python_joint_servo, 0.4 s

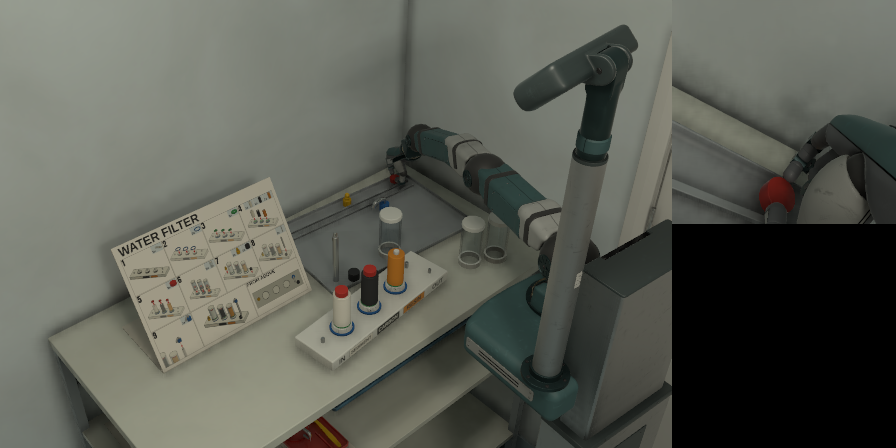R joints 16 86 26 29 0, 837 -202 16, 3 0 -100, 96 -27 3, 14, tips 17 27 106, 17 67 108, 6 44 67. Torso joints 691. Base. Camera -696 1084 1378, 65 -46 -61, -58 -81 -1
arm.servo_j([0.273, 1.502, 0.457, 0.511, 0.005])
arm.gripper.move(0.014)
arm.move_thumb(0.017, 0.027, 0.106)
arm.move_index(0.017, 0.067, 0.108)
arm.move_middle(0.006, 0.044, 0.067)
torso.move(0.691)
base.move(0.000, 0.000, 0.000)

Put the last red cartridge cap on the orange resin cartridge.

arm.servo_j([0.273, 1.465, 0.497, 0.506, 0.005])
arm.gripper.move(0.000)
arm.move_thumb(0.018, 0.031, 0.105)
arm.move_index(0.018, 0.063, 0.107)
arm.move_middle(0.006, 0.044, 0.065)
